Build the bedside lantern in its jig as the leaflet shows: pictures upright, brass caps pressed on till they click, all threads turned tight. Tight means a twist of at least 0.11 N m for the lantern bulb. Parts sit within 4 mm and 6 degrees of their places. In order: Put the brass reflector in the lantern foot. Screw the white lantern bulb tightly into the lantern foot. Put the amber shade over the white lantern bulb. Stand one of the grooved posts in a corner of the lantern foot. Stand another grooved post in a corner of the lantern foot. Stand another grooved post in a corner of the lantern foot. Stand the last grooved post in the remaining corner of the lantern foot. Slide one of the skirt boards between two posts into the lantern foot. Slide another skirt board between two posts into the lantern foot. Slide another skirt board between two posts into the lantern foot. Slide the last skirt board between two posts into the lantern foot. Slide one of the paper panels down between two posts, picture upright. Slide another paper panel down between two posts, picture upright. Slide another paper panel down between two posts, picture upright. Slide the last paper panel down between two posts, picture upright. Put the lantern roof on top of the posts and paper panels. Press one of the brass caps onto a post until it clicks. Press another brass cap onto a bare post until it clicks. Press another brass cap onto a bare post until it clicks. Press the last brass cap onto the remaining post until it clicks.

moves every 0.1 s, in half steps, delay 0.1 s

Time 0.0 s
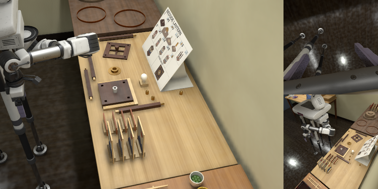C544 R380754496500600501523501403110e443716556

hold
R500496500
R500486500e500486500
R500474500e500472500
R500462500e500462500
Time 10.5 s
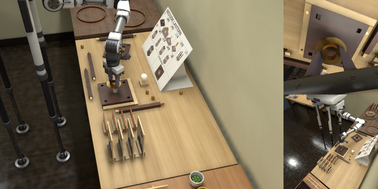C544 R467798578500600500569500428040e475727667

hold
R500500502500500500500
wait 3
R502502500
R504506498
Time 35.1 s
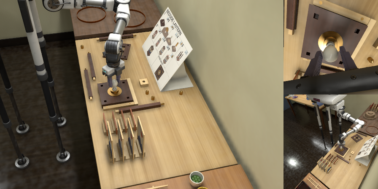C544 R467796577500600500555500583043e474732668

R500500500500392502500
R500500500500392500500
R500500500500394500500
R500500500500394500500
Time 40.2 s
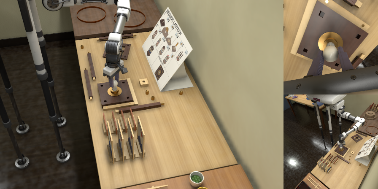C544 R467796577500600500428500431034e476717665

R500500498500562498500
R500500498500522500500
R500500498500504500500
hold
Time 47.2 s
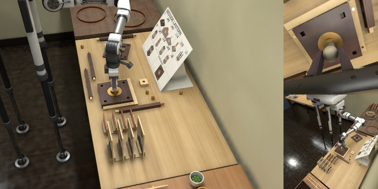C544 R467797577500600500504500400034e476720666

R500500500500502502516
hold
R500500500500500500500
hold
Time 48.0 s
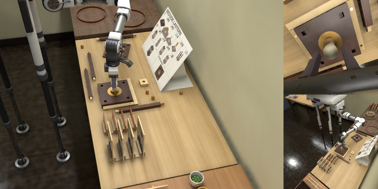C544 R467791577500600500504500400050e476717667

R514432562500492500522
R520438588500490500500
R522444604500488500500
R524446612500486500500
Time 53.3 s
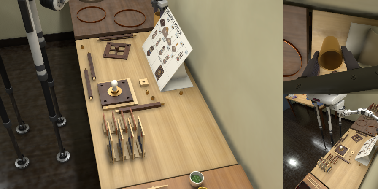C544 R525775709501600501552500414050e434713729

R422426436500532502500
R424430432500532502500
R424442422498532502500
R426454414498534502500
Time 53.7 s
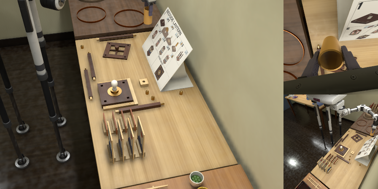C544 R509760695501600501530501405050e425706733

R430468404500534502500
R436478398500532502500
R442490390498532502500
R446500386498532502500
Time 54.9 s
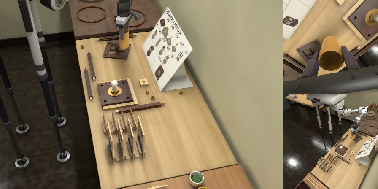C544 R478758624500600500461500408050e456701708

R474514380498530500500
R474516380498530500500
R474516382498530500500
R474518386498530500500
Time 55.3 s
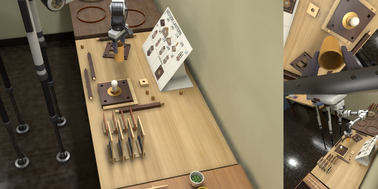C544 R472762598500600500441500419050e470702685

R476524400498526500500
R482534420500520500500
R490548454500510500500e514534454
R496560484498504500500
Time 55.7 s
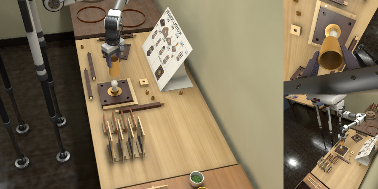C544 R468768578500600501428500431050e475707667

R502564498
R502562500
R500558500
R500548500
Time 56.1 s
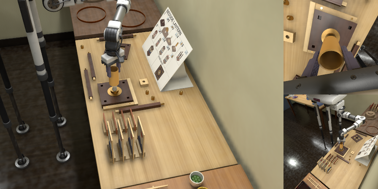C544 R467782577500600500427500431050e476714667

R500528500
hold
hold
hold
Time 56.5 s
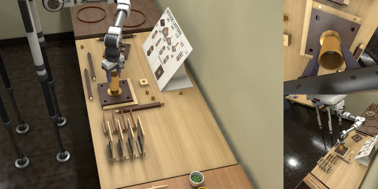C544 R467787577500600500427500431050e476716667

R502500502
R502504502
R502508500
R502508498
R500510500
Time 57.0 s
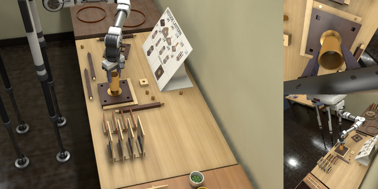C544 R468788577500600500427500431050e476716667

R500510500
R500510500
R500510500
R500500500
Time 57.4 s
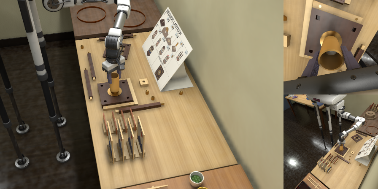C544 R468789577500600500427500431050e476717667

hold
hold
R500500500500500500504
hold
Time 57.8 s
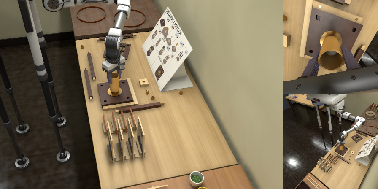C544 R468789577500600500427500431050e476717667

hold
R500500498
R498502496
R498502496
R502502498498500500500
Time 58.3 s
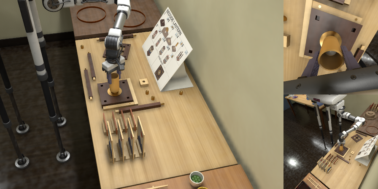C544 R468790577500600500427500431050e476717666

hold
R502500502
hold
R500498504
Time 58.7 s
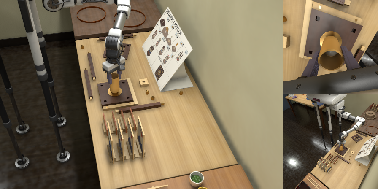C544 R468790577500600499427499431050e476717667

R498498504
R496500502
R496500498
hold
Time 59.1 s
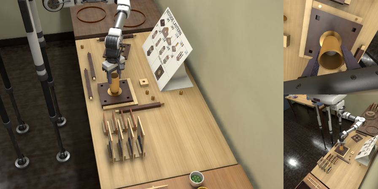C544 R468790577500600499427499431050e476717667

R500500496
hold
hold
R502502500
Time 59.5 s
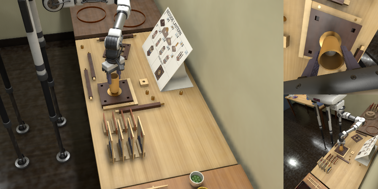C544 R468790577500600499427499431050e476717667

R502504502
R502508502
R500508500
R500508500
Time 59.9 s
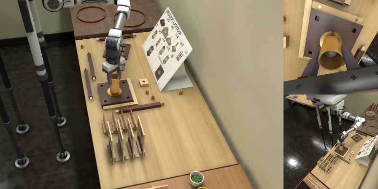C544 R468791577500600499427499431050e476718667

R500508500
R500508500
R500508500
hold
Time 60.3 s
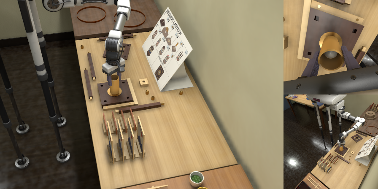C544 R468793577500600499427499431050e476719666

hold
R500502500500500500518
hold
hold
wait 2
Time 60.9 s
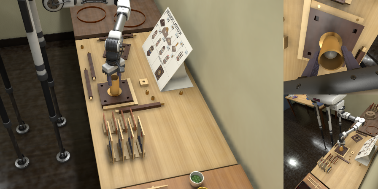C544 R468793577500600499427499431064e476719666

hold
R500494500
R500466500
R502436500502496502500
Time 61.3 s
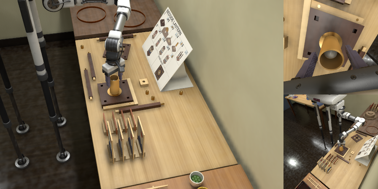C544 R468790577500600499427499431068e476717667

R508414492508484508500
R518410480516470518460
R532422460522454530460
R544450442524442538460
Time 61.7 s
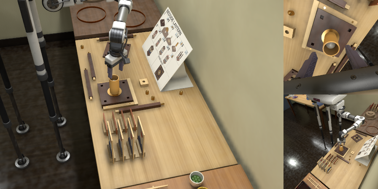C544 R472772572486599508444499417066e477709658

R548504436520438544461
R546556438516436546500
R542588440512436548500
R538598442506438546500
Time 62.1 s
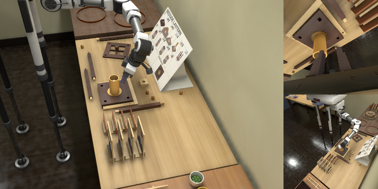C544 R482780559450587505489500401027e476721639

R536598446500444542500
R530590454496452534500
R518578472496470520500
R508560488498486508500
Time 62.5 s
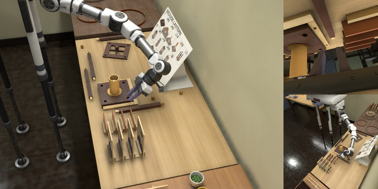C544 R487798550432571485522501402027e471737626

R504534496
hold
hold
R500498502
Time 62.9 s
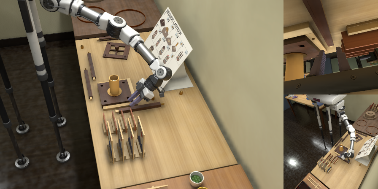C544 R488802549431571483524500403027e470739625

R502480502
R504468504500502500500
R504492504
R500526502
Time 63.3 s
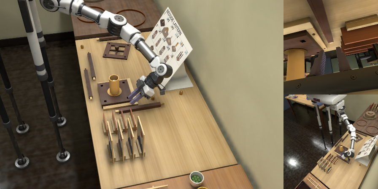C544 R489799550432571484523500403027e470737626

R498528500
R500512500
hold
hold
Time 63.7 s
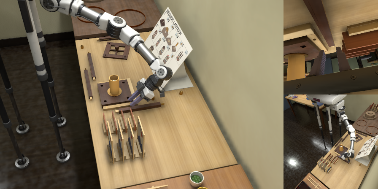C544 R488802550431571484523500403027e469739624

R500480500
R500464500
R500488500498502500500
R500526498
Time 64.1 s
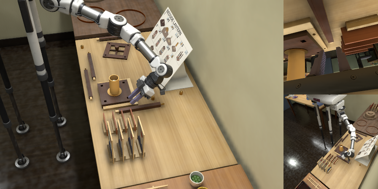C544 R489799550431571484523500403027e470738626

R500528498
hold
R500500502
hold
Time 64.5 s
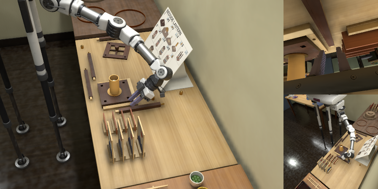C544 R488802550431571484522500403027e469739624

R500504500
R500514498502498500500
R500524500
R498526500
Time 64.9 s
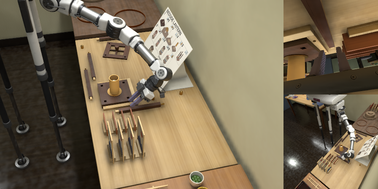C544 R488805550431571484523500403027e469740623

R500524500
R500522500
R500520500
R500520498
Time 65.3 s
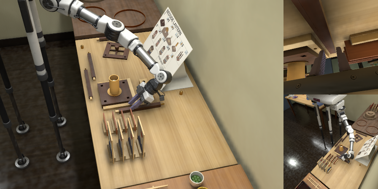C544 R488810550431571484523500403027e467742620

R500520500
R500520500
R500518500500500500485
R500512500
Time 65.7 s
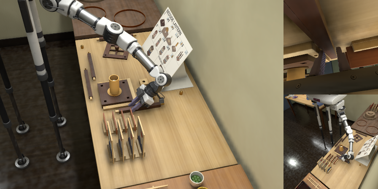C544 R488814550431571484523500403027e465744617

hold
hold
R500496498
R502470500500498500500
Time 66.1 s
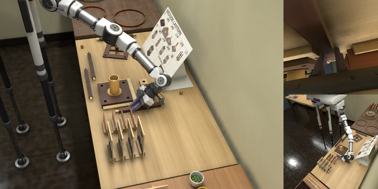C544 R488814550431571484523500403019e465744617

R506438502500496498500
R520410512502484492500
R534396520504470488500
R544388530506456482500
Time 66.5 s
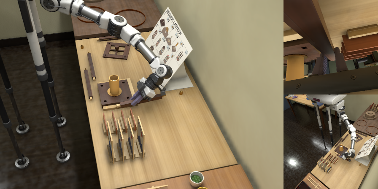C544 R492797552438575477535500406019e473736634

R548392532508444478500
R542414528514432474500e514424620
R532442522520422474500e504416600
R520470518524418476500
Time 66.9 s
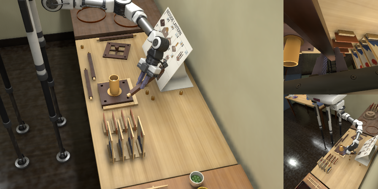C544 R501779557469588463575498434019e477720659

R512490518528418480500
R508498518530420484500
R506502518532420488500
R502504520536418494500
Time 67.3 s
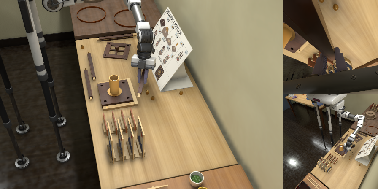C544 R504778562502597475599495487019e475702661

R500502522536416500500
R498500522536418504500
R496500522536418510500
R492500520534418514500
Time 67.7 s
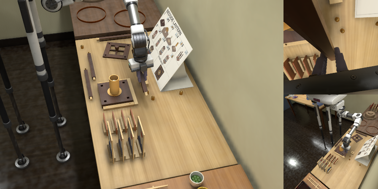C544 R504778567506600505589492546019e474693646

R488500518532418518500
R486500518528420524500
R484500518524420528500
R474500524520418532500
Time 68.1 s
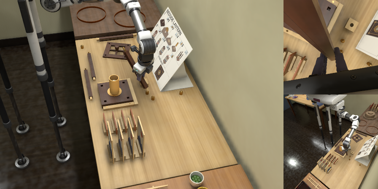C544 R501778570480595523548489587019e474698636

R462502534516420534500
R442506554510424532500
R424512572506430530500
R418518580502444526500
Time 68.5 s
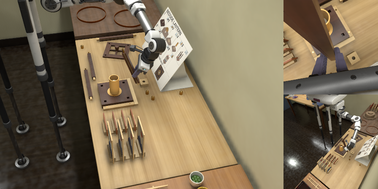C544 R489779581449585510496486599019e476701651

R424524574500458520500
R450534548498476512500
R478540522498490506500
R494528506
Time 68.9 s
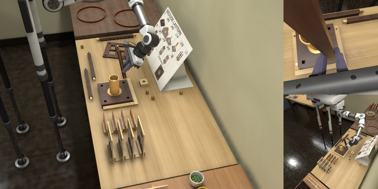C544 R477786592439579498477485596019e475704668

hold
hold
hold
R500502500
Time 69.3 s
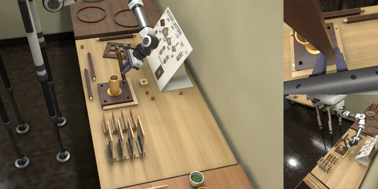C544 R477787592439580498477485596019e475705668

R502508500
R502512500
R498510500
R494508500
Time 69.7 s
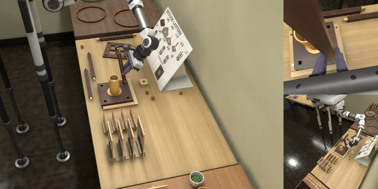C544 R477789592439580498477485596019e475706668

R494506502500498498500
R494506502
R494506500500500500500
R500500500500500500500
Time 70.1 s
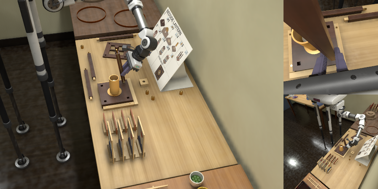C544 R476790593440580497476485596019e475706668

hold
hold
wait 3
R498500498
R498500496
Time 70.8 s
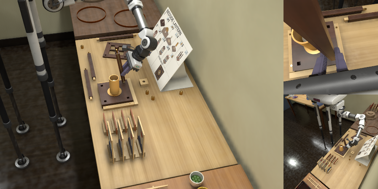C544 R476790593440580497476485596019e475706668

R496500494
R494500494
R494500496
R494502496498500502500
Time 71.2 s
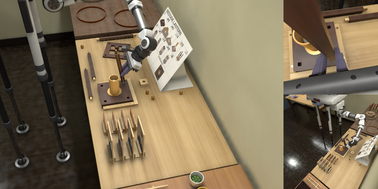C544 R476790592441581498475485596019e475705668

R496504500494500506500
R500504504490500508500
R504506508486500510500
R506508510484500512500
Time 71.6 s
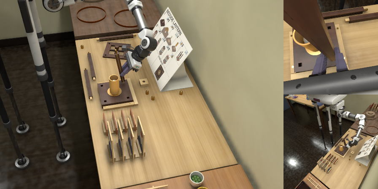C544 R476790592439579494476488596019e475708670

R510510514480500514500
R512510516480500512500
R508504512486500508500
hold
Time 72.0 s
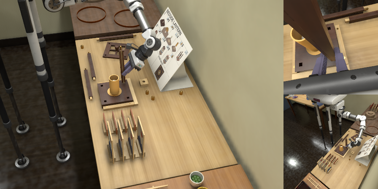C544 R478792595432571484477499597019e474715676

hold
hold
R504508502
R504514502
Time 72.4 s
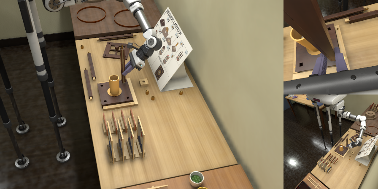C544 R478792595431571484477500597019e474716676

R504514500
R502510500502500498521
hold
hold
